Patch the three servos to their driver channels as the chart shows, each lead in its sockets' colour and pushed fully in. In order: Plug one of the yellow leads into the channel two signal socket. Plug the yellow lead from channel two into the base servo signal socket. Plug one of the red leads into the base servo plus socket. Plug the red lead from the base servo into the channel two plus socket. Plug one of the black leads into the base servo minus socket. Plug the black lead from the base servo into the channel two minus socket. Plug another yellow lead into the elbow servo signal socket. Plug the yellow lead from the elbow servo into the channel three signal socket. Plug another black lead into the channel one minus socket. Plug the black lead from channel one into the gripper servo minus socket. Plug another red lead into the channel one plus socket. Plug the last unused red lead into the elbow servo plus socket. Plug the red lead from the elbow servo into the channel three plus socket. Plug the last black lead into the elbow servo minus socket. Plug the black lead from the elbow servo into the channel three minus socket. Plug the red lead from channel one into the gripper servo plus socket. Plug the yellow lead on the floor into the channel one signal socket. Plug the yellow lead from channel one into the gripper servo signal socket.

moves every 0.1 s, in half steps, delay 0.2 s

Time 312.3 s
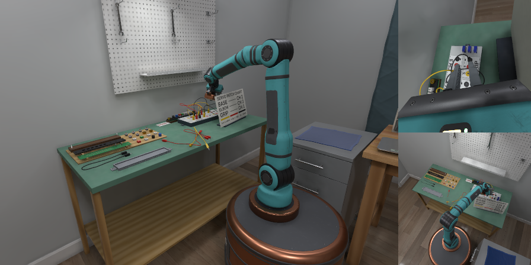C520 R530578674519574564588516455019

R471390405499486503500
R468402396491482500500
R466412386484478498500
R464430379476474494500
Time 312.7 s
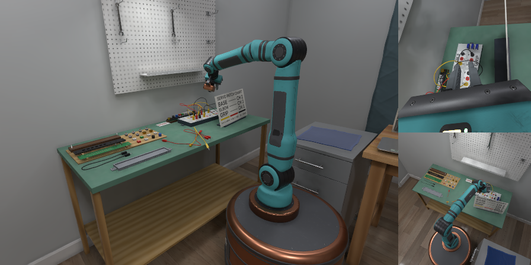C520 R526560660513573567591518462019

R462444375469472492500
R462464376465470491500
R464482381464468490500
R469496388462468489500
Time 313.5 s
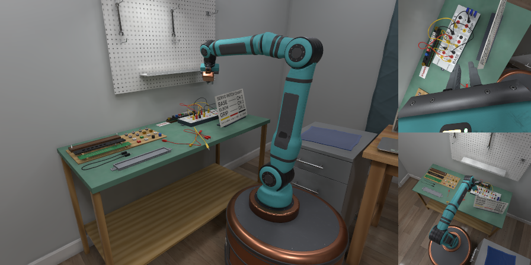C520 R515551624503591540599501490019

R480542419459470488500
R482548422460470488500
R483554427458470490500
R485558431457472491500
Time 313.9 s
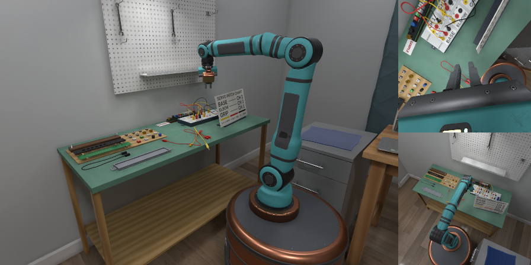C520 R511557611505598521600494508019

R488562434457472489500
R489566435457474489500
R489570436457474489500
R491574440455476489500
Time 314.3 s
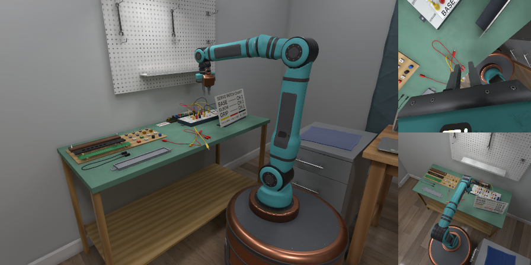C520 R509567600509600500596492525019

R492576443455476489500
R495580447453478488500
R496582449453480489500
R497584451453482489500
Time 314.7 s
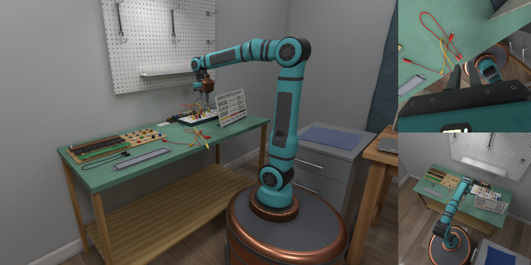C520 R507579591516596478592494539019

R499588453452484489500
R500590453452486488500
R502594456455488486500
R506596460461490483500
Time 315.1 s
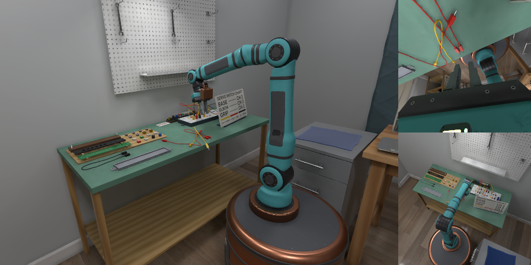C520 R507593583525586456587499549019

R508594461469492482500
R510582467477494484500
R509564473485496486500
R509542482492498490500
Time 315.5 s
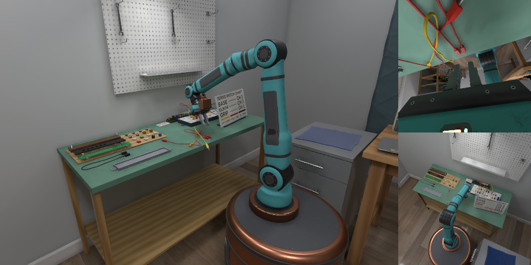C520 R508609577535574442585501553019

R506524490494500494500
R504510493
R502502497498500499500
hold
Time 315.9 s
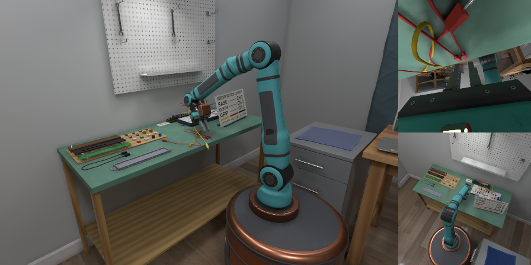C520 R509614575539569439584500554019

hold
R498502503500496500494
R498508508502494501500
R495512511502492501500
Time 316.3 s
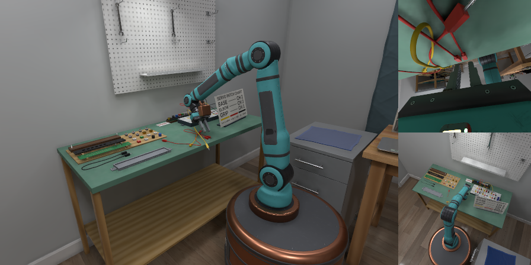C520 R509614575539569439584500554015

R495512511502492501500
R497512512500490500500
R498512511500490500500
R497512508
